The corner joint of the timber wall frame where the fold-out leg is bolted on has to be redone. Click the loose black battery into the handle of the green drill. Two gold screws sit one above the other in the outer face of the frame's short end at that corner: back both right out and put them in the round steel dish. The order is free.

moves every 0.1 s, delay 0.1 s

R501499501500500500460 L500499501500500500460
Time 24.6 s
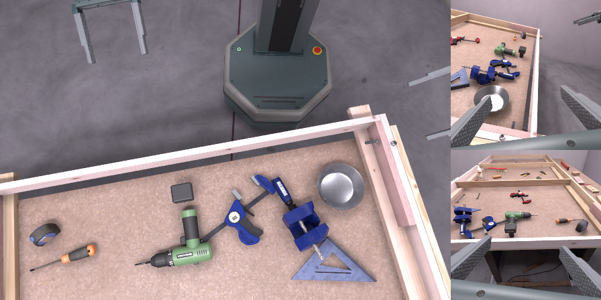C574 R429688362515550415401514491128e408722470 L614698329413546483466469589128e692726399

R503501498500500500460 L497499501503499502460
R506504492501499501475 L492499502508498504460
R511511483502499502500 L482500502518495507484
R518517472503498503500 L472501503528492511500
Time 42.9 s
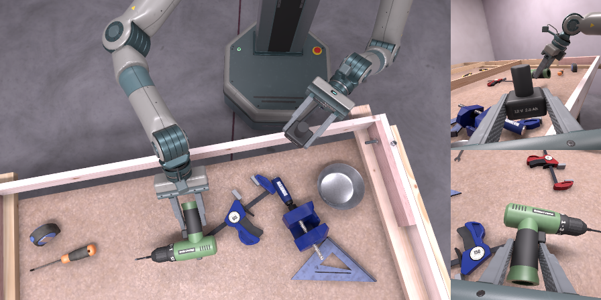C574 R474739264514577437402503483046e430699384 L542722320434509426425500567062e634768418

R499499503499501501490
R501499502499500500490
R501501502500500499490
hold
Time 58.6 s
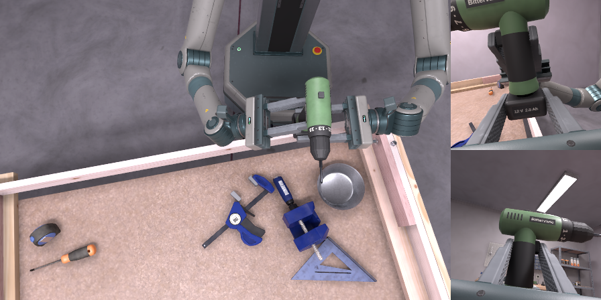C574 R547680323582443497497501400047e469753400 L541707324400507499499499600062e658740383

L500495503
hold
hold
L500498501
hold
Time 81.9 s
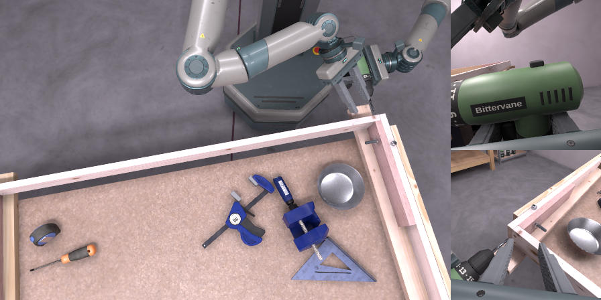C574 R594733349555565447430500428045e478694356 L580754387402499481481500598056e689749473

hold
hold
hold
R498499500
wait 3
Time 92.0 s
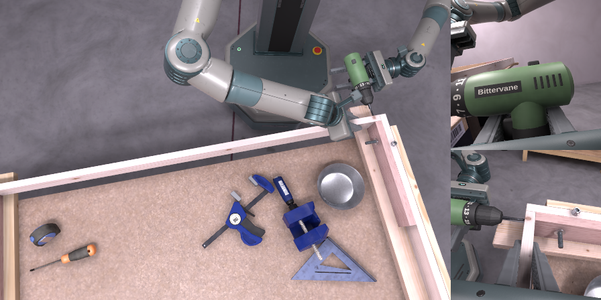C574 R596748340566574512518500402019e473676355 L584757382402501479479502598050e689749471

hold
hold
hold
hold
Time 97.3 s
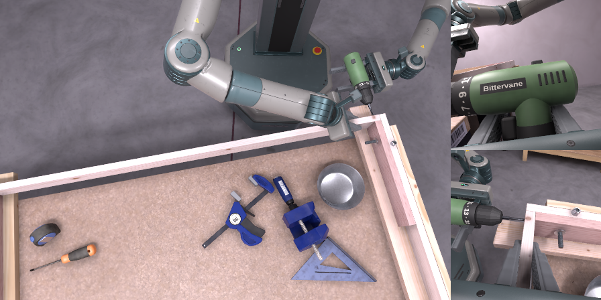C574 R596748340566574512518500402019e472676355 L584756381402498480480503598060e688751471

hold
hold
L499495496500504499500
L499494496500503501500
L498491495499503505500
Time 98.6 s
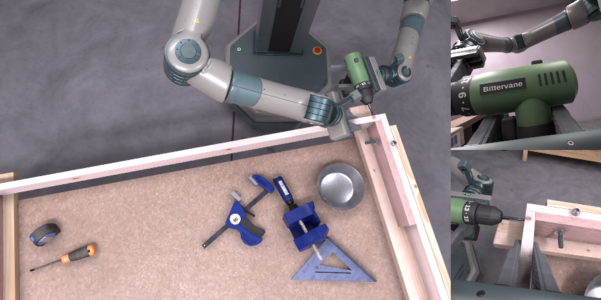C574 R596748340566574512518500402019e472676355 L582750381407469481480502598060e672761474

L499491496498503505500
hold
hold
hold
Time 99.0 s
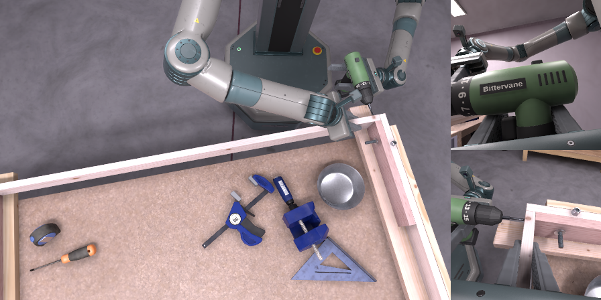C574 R596748340566574512518500402019e473676355 L582749381410461482480502598060e666764474

L500496496500503497509
R499498506 L499496497
R499498505 L499496500
R499498503 L499496501
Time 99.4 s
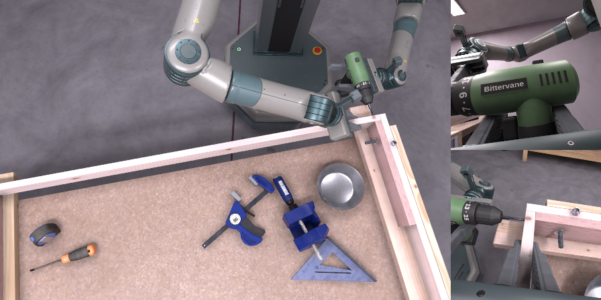C574 R596749340566574512518500402019e473676355 L582749381409462482480502598062e667764474

R499498502 L499497502
R499498501500501500531 L498497503
hold
hold
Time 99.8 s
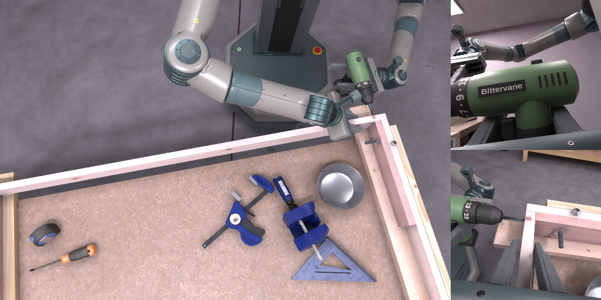C574 R596748340566574512518500402045e473677355 L582748382409462483481502598059e667763474

R499499501499500500500
R499498501
R499494501
R498488501e498491500
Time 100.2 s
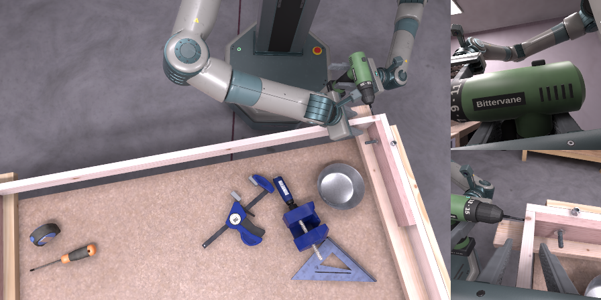C574 R596748340566574512518500402050e472676355 L582748382409462484482502598059e668763473

R496479502
R494471503500501500500
R494468506500506499500
R495470507499511498500
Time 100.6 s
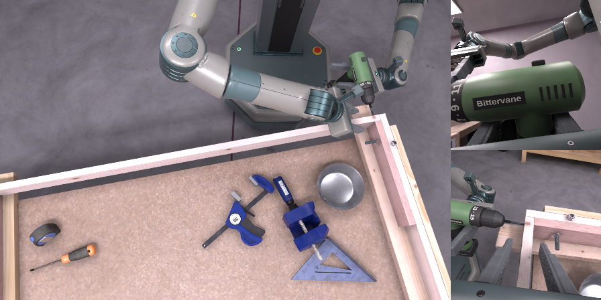C574 R595741340566574511517500401050e471671355 L582748382409462484482502598059e668763473

R497479508499515498500e495454504
R499488507499516498500e504451503
R501495508500516498500e506465502
R502497509500516497500e498494501 L499498501
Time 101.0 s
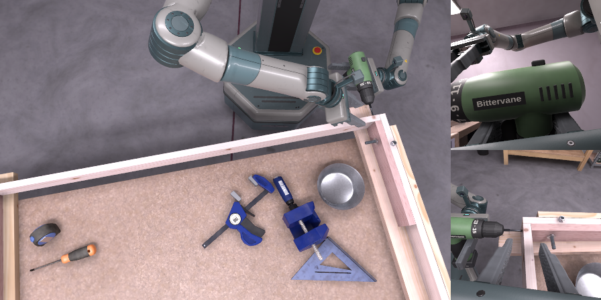C574 R594735342568573498499498400050e469657356 L581748382409462484482502598059e668764473

R501498510500518497500e488531500
R501498509499522496500
R502497507499526496500
R503497508498531495500
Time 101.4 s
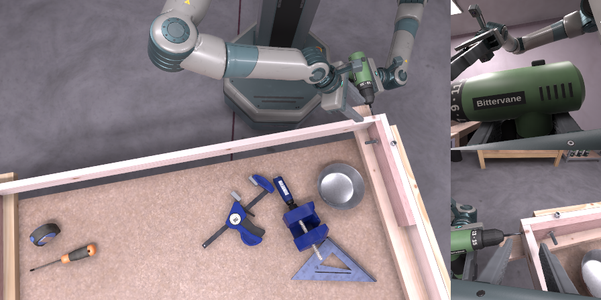C574 R595735346568571482477498403050e467662357 L581748382409462484482502598059e668763473

R503496509498535494500e521559497
R502496510498534494500
R501495508498529494500
R500497506498519496500
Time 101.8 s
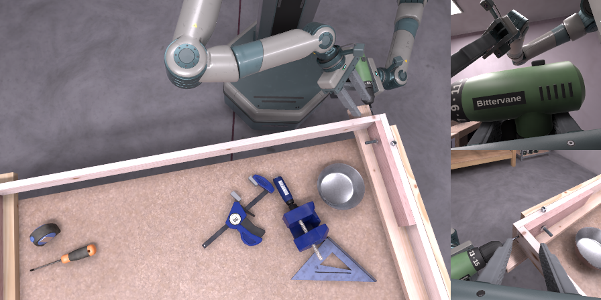C574 R596734349560566455441499419050e472682356 L582748382409462484482502598059e668763473

R499498504499511498500
hold
hold
hold
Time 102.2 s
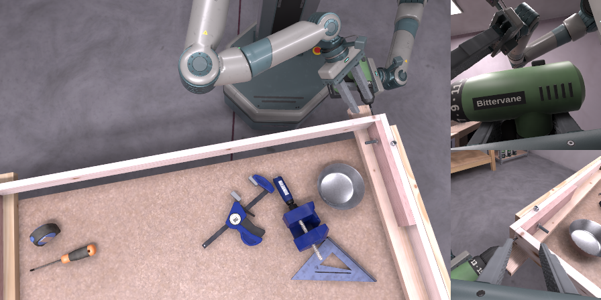C574 R596733350555564447431500428050e480689355 L582748382409462484482502598059e668763473

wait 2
L499498502500500499496
L498498503
L498498504
L498498505
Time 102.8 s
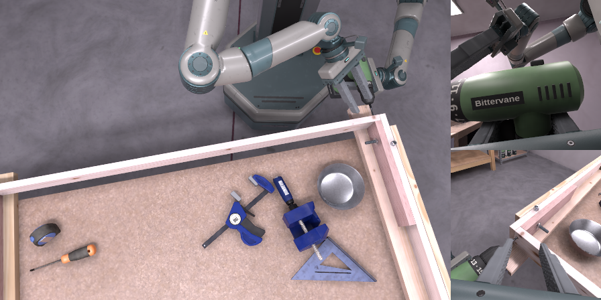C574 R596733350555564447431500428050e480689355 L581748382409462484482502598056e667763473

L498498506
L498497505
hold
hold
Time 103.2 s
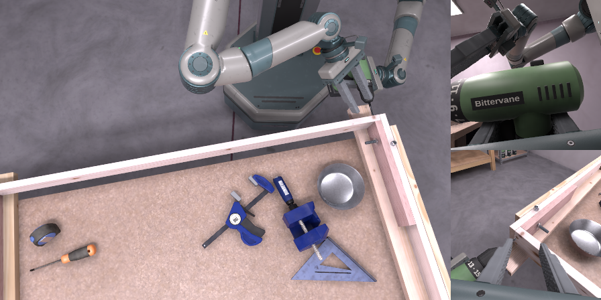C574 R596733350555564447431500428050e480689355 L581748384409461484482502598056e667763475

hold
L498500501500500496500
L498502501501500493500
L497505501502500488500
L497507501503500484500
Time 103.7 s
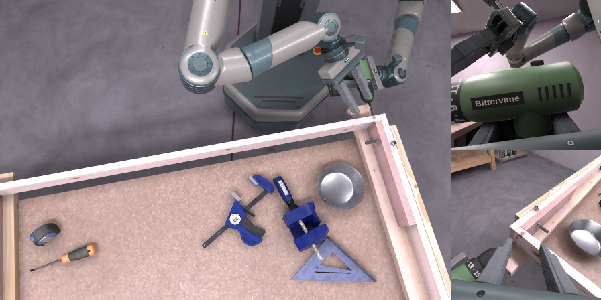C574 R596733350555564447431500428050e480689355 L581749384409463484482502598056e668762475

L497509501503500481500
L498511501503500479500
L499510501503500480500
L500508502503500483500
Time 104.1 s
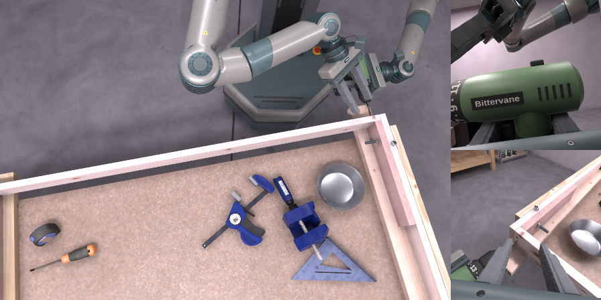C574 R596733350555564447431500428050e480689355 L580752384404479483483501598056e678757473

L500505502502499487500
L500503502501499491500
hold
hold
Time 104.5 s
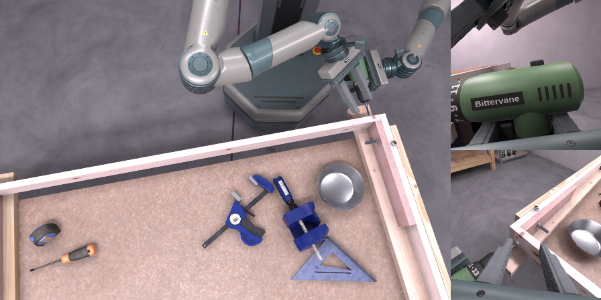C574 R596733350555564447431500428050e480689355 L580755384402498482482501598056e687751471

hold
L500498498500499498500
L500498496499498498500
L501498495499496498500
L501498495499495498500
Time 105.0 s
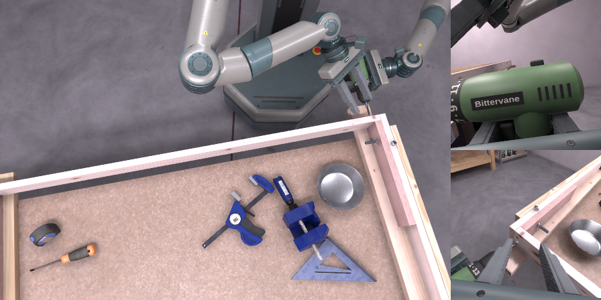C574 R596733350555564447431500428050e480689355 L581756383402499481481501598056e687751471

L501498497
L500498498499498498500
hold
hold
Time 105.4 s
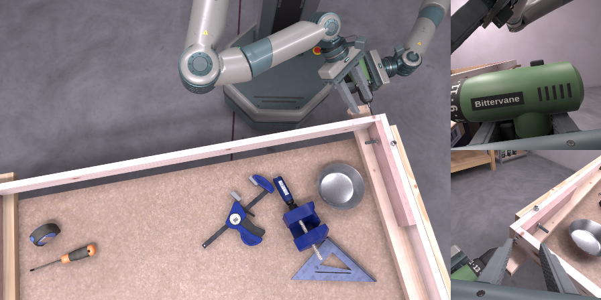C574 R596733350555564447431500428050e480689355 L581755382403499477477501597056e687751472

hold
L500498500
hold
L500498498
L500498497
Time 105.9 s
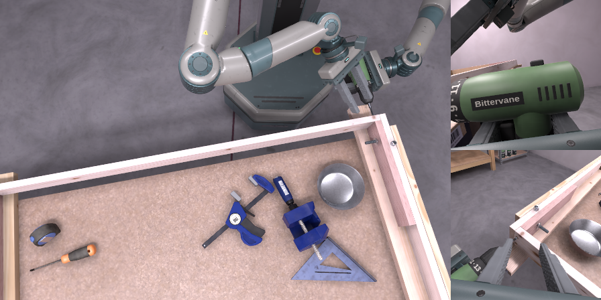C574 R596733350555564447431500428050e480689355 L581756381403499477477502597056e686751472

L500498497
hold
hold
R500499499500497500460
R500499497500494501460
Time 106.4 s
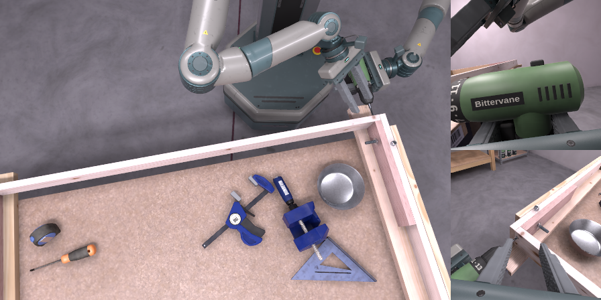C574 R596733350555564447431500428050e480689355 L581756381403499477477502597056e686751471

R500499492500488502460e482482501
R501499490501483503482e476474501
R502499486501480503500e475467501
R502498487501478503500
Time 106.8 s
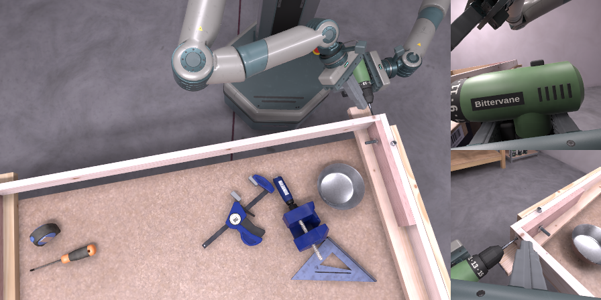C574 R596734347560566454440498420000e475684355 L581756381403499476476502597056e686752471

R502499486501477503500
R501498486501477503500
R501498486501477503500e501449500
R500498487501478503500
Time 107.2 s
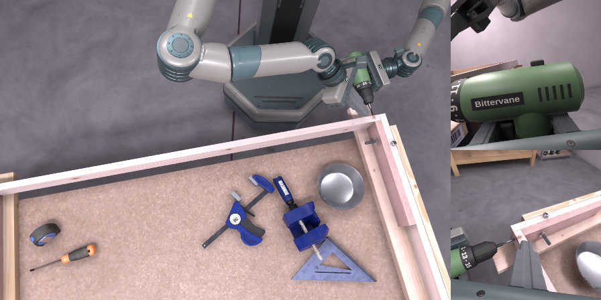C574 R597734342567569472464498407000e469671356 L581756380403499476476502597056e687752472

R500497487501480502500e511455500
R500497487501482502500e509483499
R500498488501483502500e503514498
R500499489501481503500e501536497 L500498498
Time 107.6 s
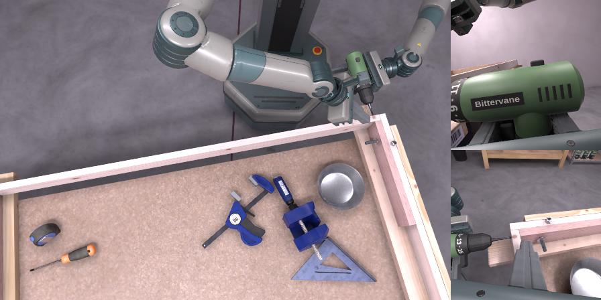C574 R597734337569572490488498401000e472656356 L581756381403499476476502597056e686752471

R499503491501480503500
R499508493501482502500
R500515495500486501500
R499525498500492501500 L501498499
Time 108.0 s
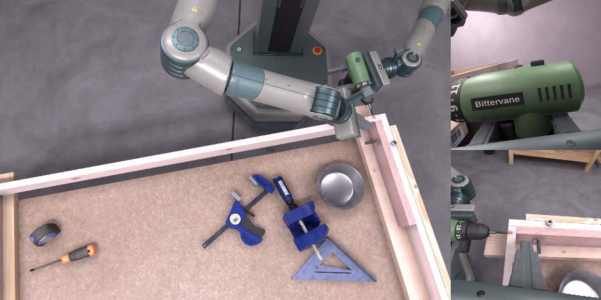C574 R598734333567574507510500401000e473668354 L581756380403499476476502597056e686752472

R499531500
R499532502500499500500
R499528503
R499520503
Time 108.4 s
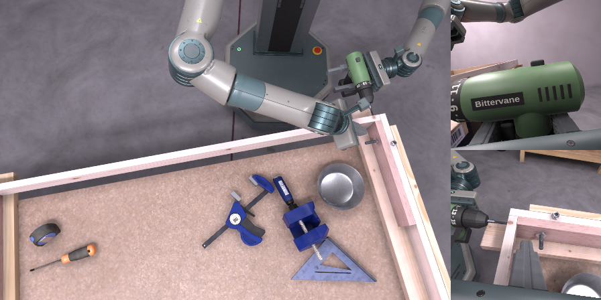C574 R598744332566574512518500402000e475677354 L581756380403499476476502597056e686752472

R499513502
R499506502
hold
R499500501
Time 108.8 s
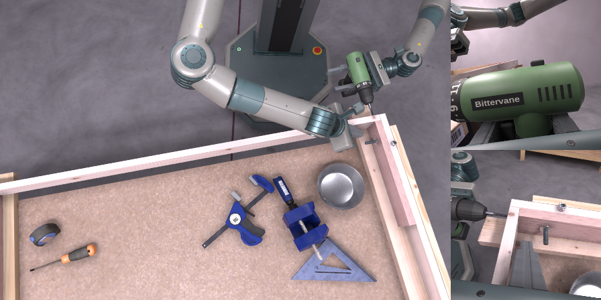C574 R598750333566574512518500402000e476681355 L581756380403499476476502597056e686752472

hold
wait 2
R499499502 L500498498
R498499504 L500498497
R498499505
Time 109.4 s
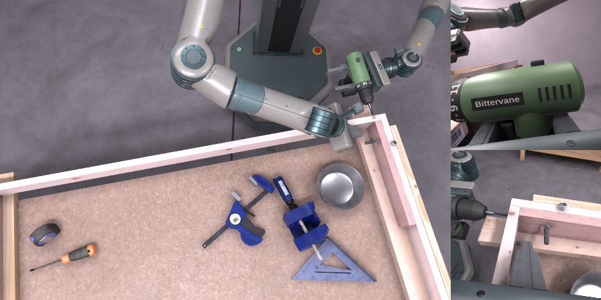C574 R598751333566574512518500402000e476681355 L582756380403499476476502597056e686752472

R498499505 L501498496
R499499505 L501498496
hold
L500497496
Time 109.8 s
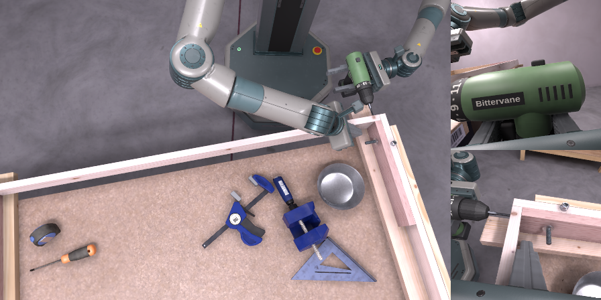C574 R597751334566574511518500402000e475681355 L582756380403499475475502597057e686752472

hold
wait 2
L501497496501500498500
L502497494501498498500
L504497492500493498500
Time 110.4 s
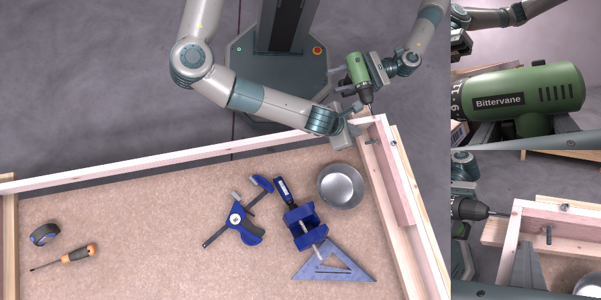C574 R597751334566574512518500402000e475681355 L582756380403499474474502597058e686752472

L506497489500489498500
L507497488500486498500
L509497487500485498500
L510497487500484498500
